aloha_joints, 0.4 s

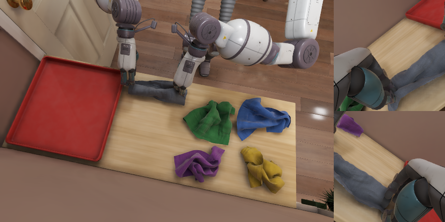R joints 32 61 -10 129 32 -66 42, 633 -355 47, 18 0 -98, 98 0 18, 26, tips 21 35 153, 29 81 155, 6 81 154. L joints 83 15 -66 113 23 -99 63, 652 -146 62, 1 0 -100, -98 18 -1, 0, tips 21 -49 154, 29 -65 155, 7 -56 152. Torso joints 399. Base. Camera 980 -177 765, -29 -1 -96, -14 99 3
[1.450, 0.262, -1.156, 1.965, 0.410, -1.721, 1.100, 0.00, 0.021, -0.049, 0.154, 0.029, -0.065, 0.155, 0.007, -0.056, 0.152, 0.559, 1.059, -0.168, 2.258, 0.557, -1.157, 0.735, 0.22, 0.021, 0.035, 0.153, 0.029, 0.081, 0.155, 0.006, 0.081, 0.154, 0.399, 0.000, 0.000, 0.000]

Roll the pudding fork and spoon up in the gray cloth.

[1.462, 0.263, -1.160, 1.965, 0.422, -1.722, 1.106, 0.00, 0.024, -0.078, 0.142, 0.029, -0.042, 0.146, 0.007, -0.054, 0.150, 0.559, 1.058, -0.169, 2.258, 0.557, -1.157, 0.735, 0.22, 0.021, 0.035, 0.153, 0.029, 0.081, 0.155, 0.006, 0.081, 0.154, 0.400, 0.000, 0.000, 0.000]
